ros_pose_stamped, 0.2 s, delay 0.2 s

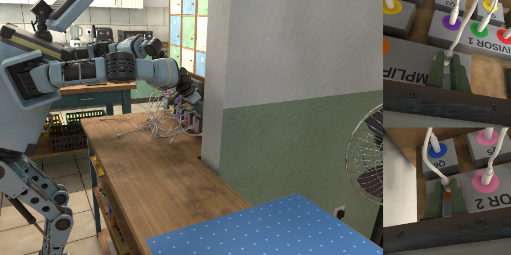R 701 -330 156, 57 0 -82, 1 100 1, 11. L 702 -30 245, 55 -1 -83, 0 100 -1, 11. Base. Camera 60 -1471 568, 43 83 -35, 89 -45 3
right_pose: {position: {x: 0.7011, y: -0.3295, z: 0.1556}, orientation: {x: 0.004, y: 0.955, z: 0.002, w: 0.296}}
right_gripper: {position: 0.0112}
left_pose: {position: {x: 0.7019, y: -0.0296, z: 0.2447}, orientation: {x: -0.003, y: 0.957, z: -0.006, w: 0.289}}
left_gripper: {position: 0.0112}
base: {forward: 0.0000, left: 0.0000, turn_left: 0.000}

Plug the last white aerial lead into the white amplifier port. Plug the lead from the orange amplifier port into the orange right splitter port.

right_pose: {position: {x: 0.7003, y: -0.3296, z: 0.1557}, orientation: {x: 0.005, y: 0.955, z: 0.002, w: 0.297}}
right_gripper: {position: 0.0000}
left_pose: {position: {x: 0.7010, y: -0.0297, z: 0.2439}, orientation: {x: -0.003, y: 0.958, z: -0.007, w: 0.287}}
left_gripper: {position: 0.0282}
base: {forward: -0.0003, left: 0.0001, turn_left: 0.000}
